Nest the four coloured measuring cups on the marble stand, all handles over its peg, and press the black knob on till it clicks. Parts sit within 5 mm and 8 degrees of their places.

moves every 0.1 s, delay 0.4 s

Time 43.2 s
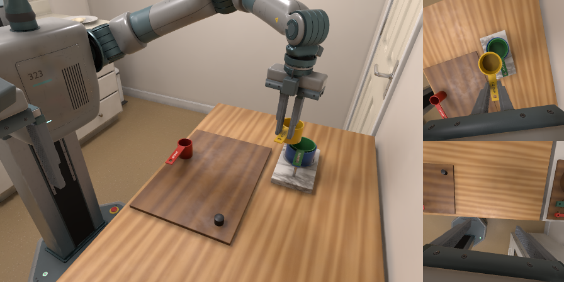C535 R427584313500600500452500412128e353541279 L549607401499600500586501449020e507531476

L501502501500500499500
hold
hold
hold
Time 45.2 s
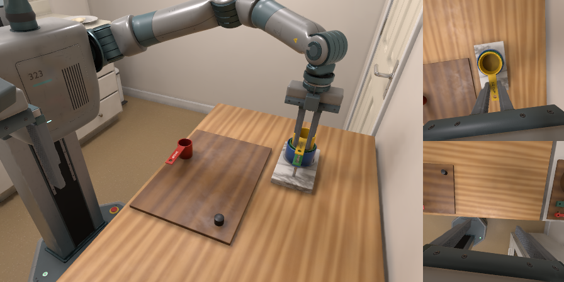C535 R427584313500600500452500412128e353541279 L560618404500600500592500460020e510541472

hold
hold
hold
hold
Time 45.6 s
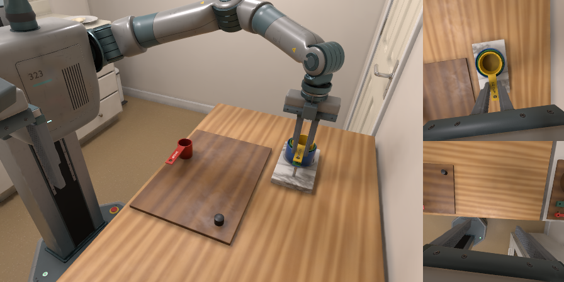C535 R427584313500600500452500412128e353541279 L560624404500600500592500460020e511543473

L499499501500500500513
hold
hold
hold
hold
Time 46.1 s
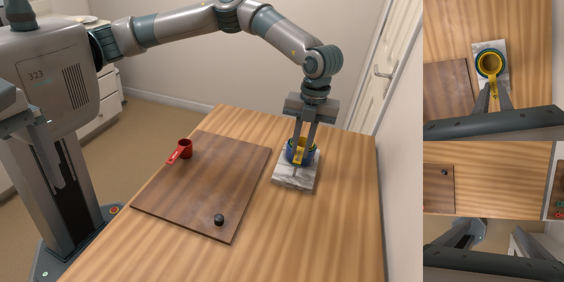C535 R427584313500600500452500412128e353541279 L560626404500600500592500460020e511544473

hold
L493483502500500500504e496489500
L484470502500501500500
L469467503500510500500
L456477504500521500500
L453488504500532500500
